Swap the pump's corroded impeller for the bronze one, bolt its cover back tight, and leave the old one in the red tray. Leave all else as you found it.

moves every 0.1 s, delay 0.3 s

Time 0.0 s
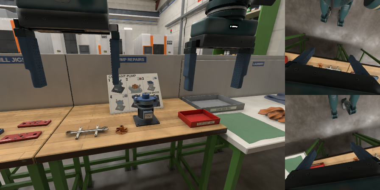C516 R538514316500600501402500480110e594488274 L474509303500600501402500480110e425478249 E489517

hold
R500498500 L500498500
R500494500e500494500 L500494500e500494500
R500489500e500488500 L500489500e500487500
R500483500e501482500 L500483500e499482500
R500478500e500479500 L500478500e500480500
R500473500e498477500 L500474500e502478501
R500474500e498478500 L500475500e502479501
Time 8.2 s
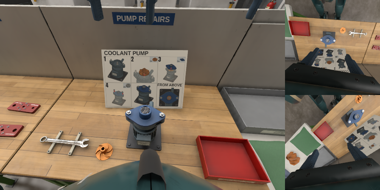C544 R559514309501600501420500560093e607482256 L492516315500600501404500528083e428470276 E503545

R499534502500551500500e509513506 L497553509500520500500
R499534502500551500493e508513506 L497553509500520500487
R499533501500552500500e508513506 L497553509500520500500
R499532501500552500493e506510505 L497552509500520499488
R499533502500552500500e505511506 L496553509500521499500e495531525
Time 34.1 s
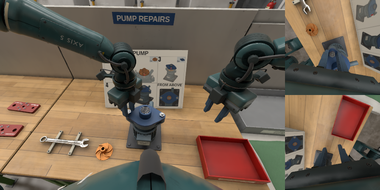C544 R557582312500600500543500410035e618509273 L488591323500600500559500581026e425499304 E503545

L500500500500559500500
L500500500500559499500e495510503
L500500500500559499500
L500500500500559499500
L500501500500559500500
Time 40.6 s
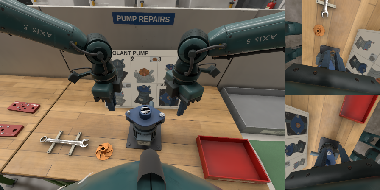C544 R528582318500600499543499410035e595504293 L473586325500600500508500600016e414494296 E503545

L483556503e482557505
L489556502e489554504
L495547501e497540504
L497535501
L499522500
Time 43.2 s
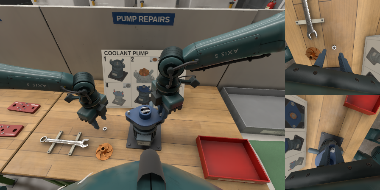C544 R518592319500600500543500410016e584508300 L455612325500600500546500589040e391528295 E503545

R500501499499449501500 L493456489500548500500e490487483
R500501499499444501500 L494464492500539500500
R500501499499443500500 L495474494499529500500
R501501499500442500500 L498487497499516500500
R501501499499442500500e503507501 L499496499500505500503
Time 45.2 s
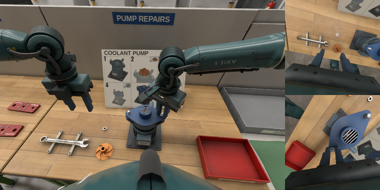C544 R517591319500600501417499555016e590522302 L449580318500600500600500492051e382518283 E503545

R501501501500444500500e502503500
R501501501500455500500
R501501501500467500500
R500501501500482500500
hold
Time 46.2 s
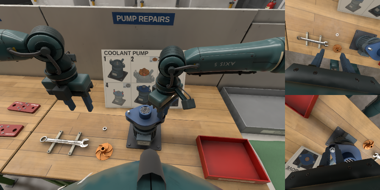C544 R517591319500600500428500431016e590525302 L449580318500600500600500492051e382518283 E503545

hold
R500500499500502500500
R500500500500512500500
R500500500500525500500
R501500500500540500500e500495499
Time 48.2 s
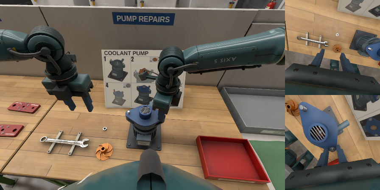C544 R518592319500600500549500587026e588518302 L449580318500600500600500492051e382518283 E503545

R500500500500558500500
R500500500500558500500
R500500500500559499500
R500500500500559499500
R500500500500559500500e495488497
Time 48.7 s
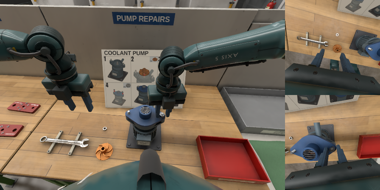C544 R518592319500600500600500497026e587513301 L449580318500600500600500492051e382518283 E503545

R500500500501557500500
R500499500500547499500
R500500500500534499474
R500500500500518500500
R500500500500506500500
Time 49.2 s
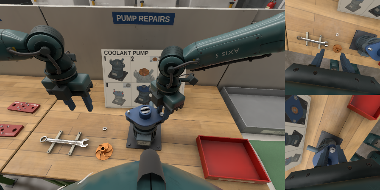C544 R518592319500600500546500411026e584508300 L449580318500600500600500492051e382517283 E503545

hold
R500500500500498500500
R500500500500487500500
R500500500500475500500
R500500500500460501500
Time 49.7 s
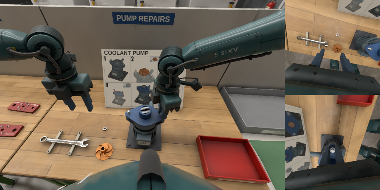C544 R518592319500600500524500403016e583506299 L449580318500600500600500492051e382517283 E503545

R500500499499448501500
R500500499499442500500
R500500499500441500500e503507502
R501500499499441500500
R501500499499441500500
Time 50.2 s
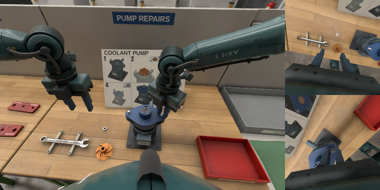C544 R518591319500600500579500439016e585510300 L449580318500600500600500492051e382517283 E503545

R501500499499441500500
R501500499499441501500
R501500499499441501500e503506500
R502500499499441500500
R502500499500441500500
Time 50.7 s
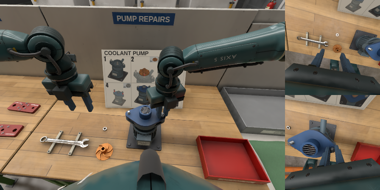C544 R517592319500600500591500542016e587515301 L449581318500600500600500492051e382518283 E503545

R502500499500441500500
R502500499499442500500e501505501
R502500500499442500500
R502500500499441500500
R502500500499441500500
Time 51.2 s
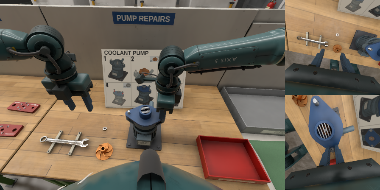C544 R517591319500600501504499600016e589519302 L449580318500600500600500492051e382517283 E503545

R502500500500441500500e502504500
R502500500500441500500
R502500500500441500500
R501500501499442500500
R501500501499442500500e501502500
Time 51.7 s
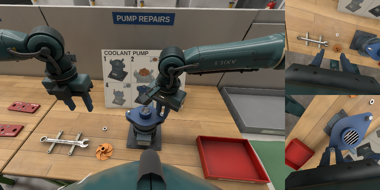C544 R517592319500600500413500550016e590522302 L449580318500600500600500492051e382518283 E503545

R501500501500443500500
R501500501500453500500
R501500501500466501510
R501500500500482500500
R500500500500494500500
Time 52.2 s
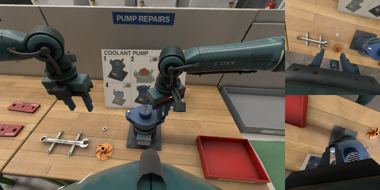C544 R518591319500600500410500457016e590524302 L449580318500600500600500492051e382518283 E503545

hold
hold
hold
R500500500500512500500
R500500500500526500500
R500500500500541500500e500494499
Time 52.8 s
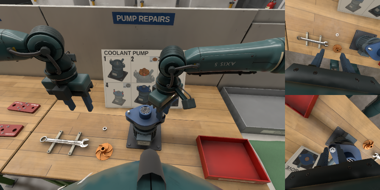C544 R518591319500600500428500431026e590525302 L449580318500600500600500492051e382518283 E503545

R501500500500552499500
R500500500500558499500
R500500500500559500500
R500500500501559500500
R500500500501559499500e499491499
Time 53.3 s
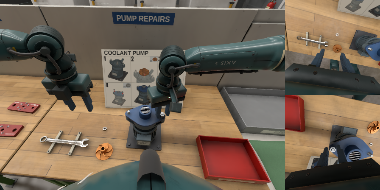C544 R518591319500600500402500479026e590523302 L449580318500600500600500492051e382517283 E503545

R500500500500559499500
R499499500500559500500
R500500500500559500500
R500500500500559500500e498493499
R500500500501559499500
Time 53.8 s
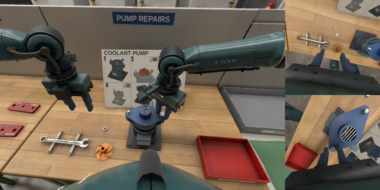C544 R518591319500600500437500578026e589521302 L449580318500600500600500492051e382517283 E503545

R500500500501558499500
R500500500500558500500
R500500500500559500500e498492499
R500500500500559500500
R500499500501559499500
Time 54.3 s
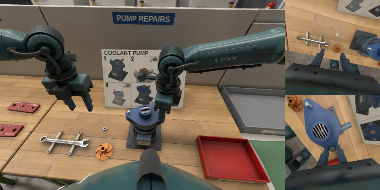C544 R518591319501600500539499592026e588518302 L449580318500600500600500492051e382517283 E503545

R500500500500559499500e497490498
R500500500500559500500
R500500500500559500500
R500500500500559499500
R500500500500559499500
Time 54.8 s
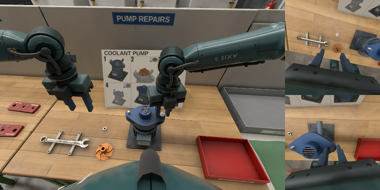C544 R518591319500600500600500507026e587514301 L449580318500600500600500492051e382518283 E503545

R500500500501556499500e495488497
R500500500500546500500
R500500500500534500474
R500500500500519500500
hold
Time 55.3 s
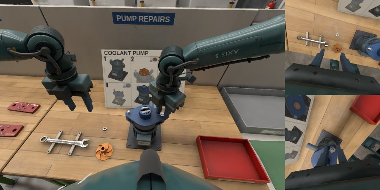C544 R518591319500600500562500421026e585509300 L449580318500600500600500492051e382518283 E503545

hold
R500500500500497500500
R500500500500488500500
R500500500500475500500
R500500499500459500500
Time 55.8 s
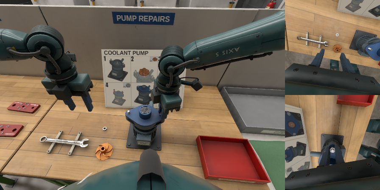C544 R518591319500600500524500403016e584507299 L449580318500600500600500492051e382517283 E503545

R500500499500448500500
R500500499499443500500e503508502
R500500499499441500500
R500500499499441500500
R501500499499441501500
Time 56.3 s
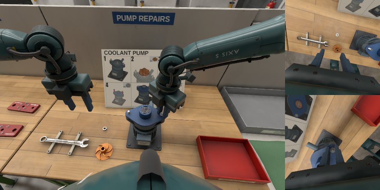C544 R518591319500600500572500431016e586510300 L449580318500600500600500492051e382517283 E503545

R501500499499441501500e504507501
R501500499499441500500
R501500499500441500500
R502500499500441500500
R502500499499441500500
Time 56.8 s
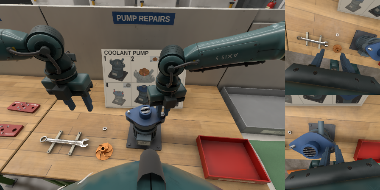C544 R517591319500600500595500532016e587515301 L449580318500600500600500492051e382517283 E503545

R502500499499441500500e503505500
R502500499499441500500
R502500500499442500500
R502500500500442500500
R502500500500441500500e502504500
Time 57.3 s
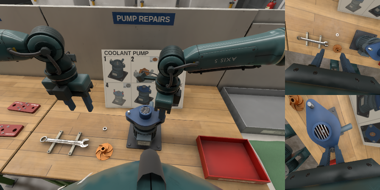C544 R517591319500600500515500599016e589519302 L449580318500600500600500492051e382518283 E503545

R502500500499441500500
R502500501499441500500
R502500501500441500500
R502500501500441500500e501503500
R501500501500442500500
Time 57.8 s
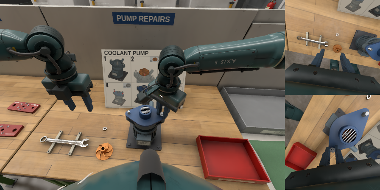C544 R517591319500600500419500559016e589522302 L449580318500600500600500492051e382518283 E503545

R501500501500444500500
R501500501500453500500
R501500501500466500510
R500500501499482500500
R500500500
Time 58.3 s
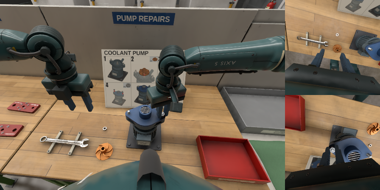C544 R517591319500600500410500457016e590525302 L449580318500600500600500492051e382517283 E503545

R500500500500499500500
hold
hold
R500500500500512500500e501494499
R500500500500526500500
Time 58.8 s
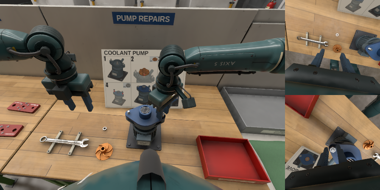C544 R518591319500600500428500431026e590526302 L449580318500600500600500492051e382517283 E503545

R499500499500541500500
R500500499500553500500
R500500500500558500500
R500500500500559499500e498494500
R500500500500559499500
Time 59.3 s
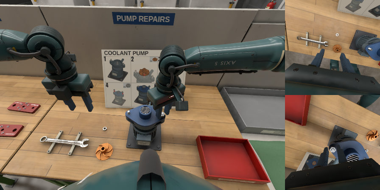C544 R518591319500600500409500460026e590524302 L449580318500600500600500492051e382518283 E503545

R500500500501559499500
R500500500501559500500e498493499
R500500500501559500500
R500500500500559500500
R500499500500558500500
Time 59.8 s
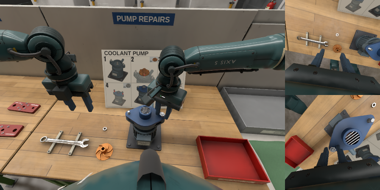C544 R518591319500600500422500562026e590522302 L449581318500600500600500492051e382518283 E503545

R500500500500558499500e498492499
R500500500500559499500
R500500501500559500500
R500500500501559500500
R500500500501559499500e497491499
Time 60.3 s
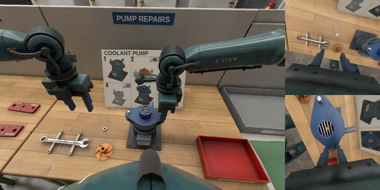C544 R518591319500600500518500598026e589519302 L449580318500600500600500492051e382518283 E503545

R500500500500559499500
R500500500500559500500
R500500500500559500500e496489498
R500499500500559499500
R500500500500559499500
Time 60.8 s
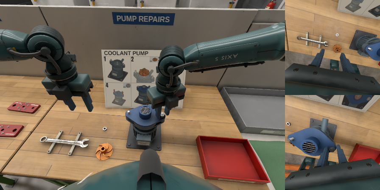C544 R518591319500600500596500529026e587515301 L449580318500600500600500492051e382518283 E503545

R500500500500559500500
R500500500501556500500
R500500500500546499500
R499500500500534499474
R500500500500519500500
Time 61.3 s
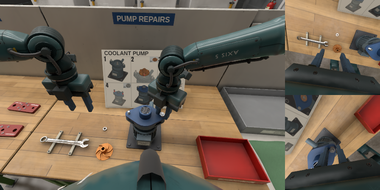C544 R518591319500600500569500428026e586510300 L449581318500600500600500492051e382518283 E503545

hold
hold
R501500500500497500500e498497499
R501500500500487500500
R501500500500475500500
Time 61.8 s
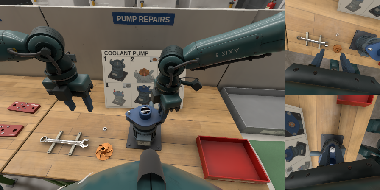C544 R518591319500600500524500403016e584508300 L449581318500600500600500492051e382518283 E503545

R501500500500460500500
R501500500500448500500
R501500500499442500500
R501500500499440500500
R501500499500441500500e503507501
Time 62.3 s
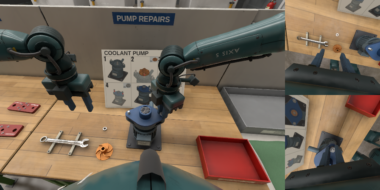C544 R518591319500600500548500412016e585509300 L449580318500600500600500492051e382518283 E503545

R501500499500441500500
R501500499499441500500
R501500499499441500500
R501500499499441500500
R501500499499441500500e503507501
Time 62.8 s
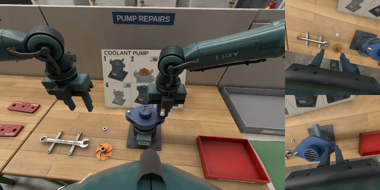C544 R518591319500600500599500511016e587513301 L449580318500600500600500492051e382518283 E503545

R501500499499441501500
R501500500499441501500e503505500
R502500500499441500500
R502500500500441500500
R502500500500442500500
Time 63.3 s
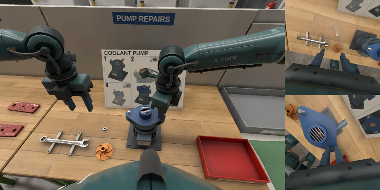C544 R517591319500600501546499589016e588518302 L449580318500600500600500492051e382518283 E503545

R501500500499442500500e500504501
R501500500499441500500
R501500500500441500500
R501500500500441500500
R501500500499441500500
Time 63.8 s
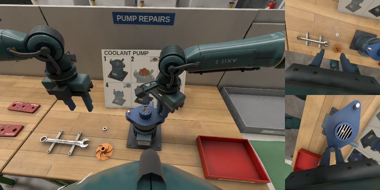C544 R517591319500600500434500575016e589521302 L449580318500600500600500492051e382518283 E503545

R501500500499441500500e501502500
R501500500499443501500
R501500500500453500500
R501500500500466500510
R501500500500482500500
